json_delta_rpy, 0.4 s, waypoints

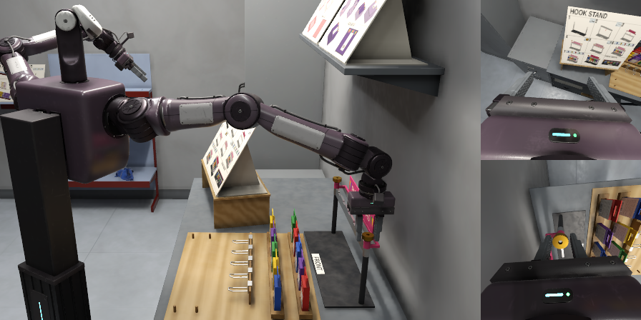R 258 -831 220, 0 0 -100, -51 86 0, 37. L 586 220 511, 48 -50 -72, -72 -69 0, 110. Base. Camera -864 -1111 827, 81 48 -33, 51 -86 0

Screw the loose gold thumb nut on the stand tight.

{"right": {"position": {"x": 0.6, "y": -0.2, "z": 0.9}, "rotation": {"roll": 0.2, "pitch": -0.1, "yaw": 49.0}}, "left": {"position": {"x": 0.3, "y": 0.3, "z": -0.9}}, "base": {"forward": -0.3, "left": -0.2, "turn_left": 0.0}}
